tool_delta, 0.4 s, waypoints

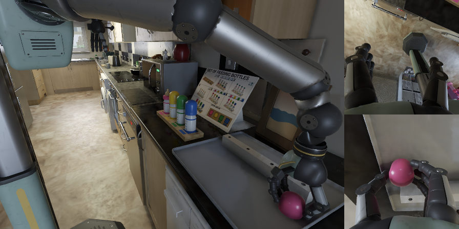R 312 384 350, 1 100 -1, -42 1 91, 54, tips 0 -36 145, 23 27 146, 0 35 146, -23 27 146. L -410 31 1101, 0 100 1, 63 1 -77, 126, tips 0 76 145, 23 -74 147, 0 -74 147, -23 -74 147. Base. Camera 1331, 0 37 93, 100 0 0

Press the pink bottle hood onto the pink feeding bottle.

R501515458500500501499t500500500i500499501m500500500r500493500 L500500500 B500500500
